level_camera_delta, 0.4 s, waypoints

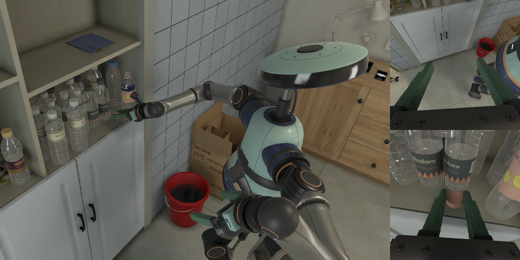R -269 933 1286, -79 46 40, 46 1 89, 30. L 90 615 524, -41 66 64, 77 -14 63, 80. Camera 988, 5 61 79, 100 -9 0

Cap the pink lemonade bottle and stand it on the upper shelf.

R550369535511533513471 L500500500
